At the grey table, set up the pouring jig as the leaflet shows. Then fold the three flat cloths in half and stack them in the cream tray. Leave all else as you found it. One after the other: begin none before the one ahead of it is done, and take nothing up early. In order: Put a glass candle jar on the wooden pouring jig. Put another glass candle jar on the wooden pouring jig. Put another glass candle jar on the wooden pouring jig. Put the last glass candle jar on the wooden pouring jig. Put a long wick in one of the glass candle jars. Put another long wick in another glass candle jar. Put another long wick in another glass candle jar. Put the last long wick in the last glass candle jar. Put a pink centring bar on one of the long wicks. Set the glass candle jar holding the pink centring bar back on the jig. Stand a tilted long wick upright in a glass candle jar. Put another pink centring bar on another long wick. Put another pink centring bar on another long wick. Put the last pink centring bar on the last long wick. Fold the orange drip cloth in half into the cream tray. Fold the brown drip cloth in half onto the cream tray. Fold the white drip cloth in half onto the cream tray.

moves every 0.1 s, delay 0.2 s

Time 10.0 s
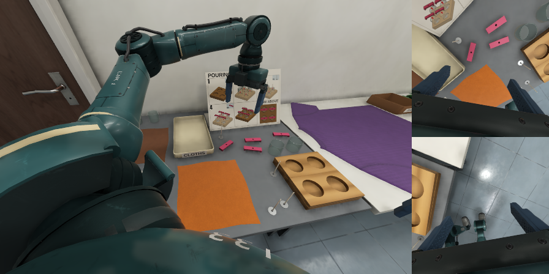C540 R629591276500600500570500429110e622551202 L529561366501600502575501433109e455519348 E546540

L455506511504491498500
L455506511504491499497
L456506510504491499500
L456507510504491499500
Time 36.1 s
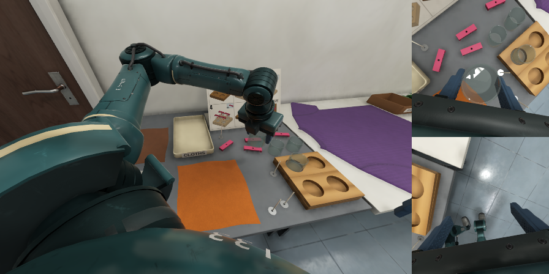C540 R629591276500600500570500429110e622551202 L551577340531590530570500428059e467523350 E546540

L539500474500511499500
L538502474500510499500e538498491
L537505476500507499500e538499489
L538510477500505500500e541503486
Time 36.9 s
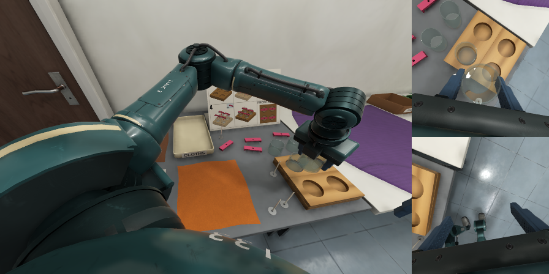C540 R629591276500600500570500429110e622551202 L586584319537590522552500414059e503525341 E546540

L508532496
L501526500
L499518500
L499509500
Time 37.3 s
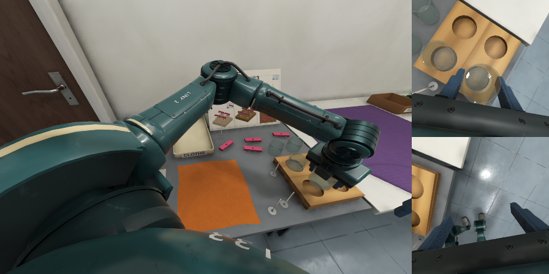C540 R629591276500600500570500429110e622551202 L593597315538590522550500413059e509533338 E546540

L500503500
hold
hold
hold
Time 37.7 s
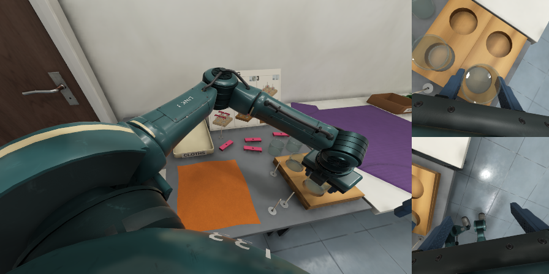C540 R629591276500600500570500429110e622551202 L593601315538590521550500413059e509534338 E546540

L499501500
L499504500
L499506500
L500505500
L500504500
L500504500
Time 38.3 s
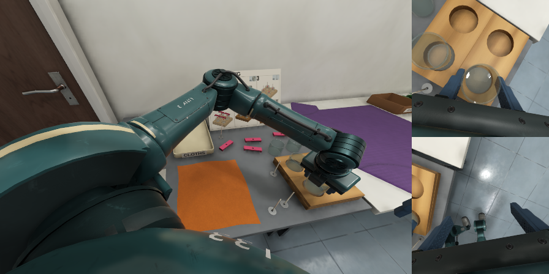C540 R629591276500600500570500429110e622551202 L593603315538590522550500413059e509535338 E546540

L500503500
L500503500
L500503500
L500503500
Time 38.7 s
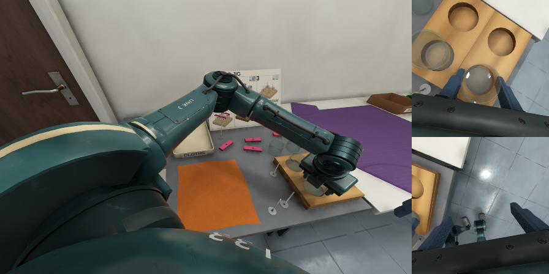C540 R629591276500600500570500429110e622551202 L593605315538590522550500413059e509536338 E546540

L500502500
L500502500
L500502500e501497499
L500503500
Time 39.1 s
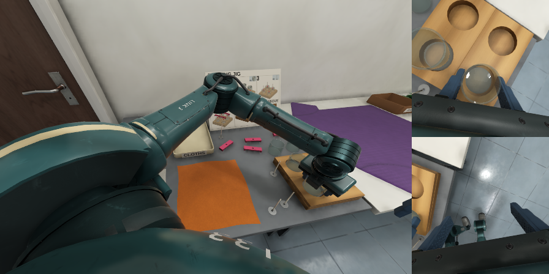C540 R629591276500600500570500429110e622551202 L593606315538590522550500413059e509537338 E546540

L500500500e499504501
Le499504501
hold
hold
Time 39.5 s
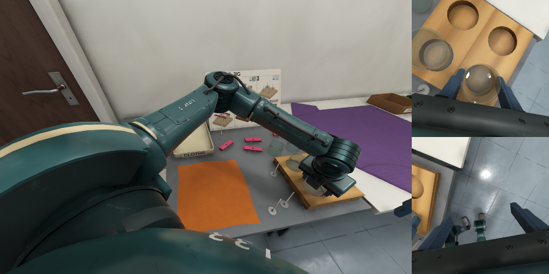C540 R629591276500600500570500429110e622551202 L593606315538590522550500413059e509537338 E546540

hold
hold
L500500500500500500512
hold
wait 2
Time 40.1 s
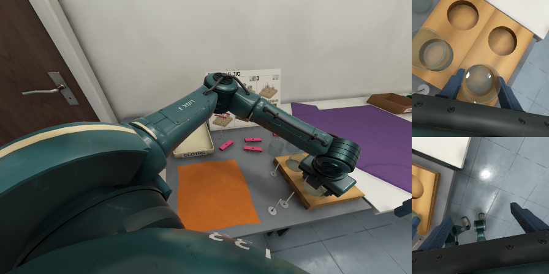C540 R629591276500600500570500429110e622551202 L593606315538590522550500413065e510537338 E546540

hold
hold
L499493499
L498485499
L498475499
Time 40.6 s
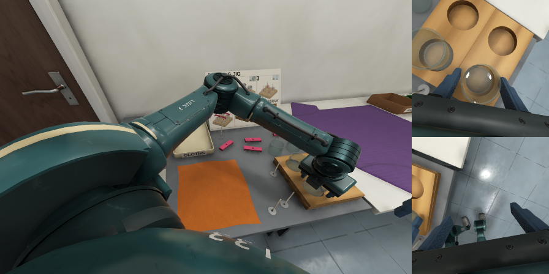C540 R629591276500600500570500429110e622551202 L593605315538590522550500413071e509536338 E546540

L497469499
L495464500
L491462501500500501497e489478503
L485467505499499503500e486479504
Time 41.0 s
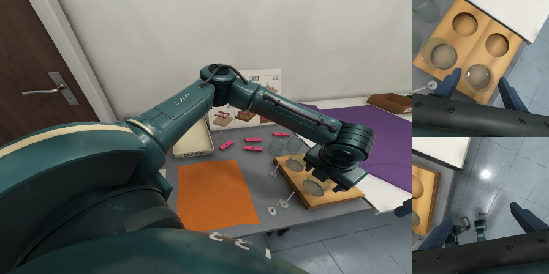C540 R629591276500600500570500429110e622551202 L591592314538590522550500413071e507530339 E546540

L478476509497496505496
L473484512494494508500
L468489514492493510495
L465491516492493510500
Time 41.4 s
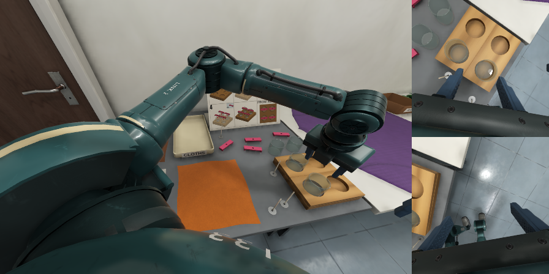C540 R629591276500600500570500429110e622551202 L582580318530593519554499416064e500523342 E546540

L462491517492493511495
L461491518492492511500e473495509
L462491517493492511497
L466492515494494510500
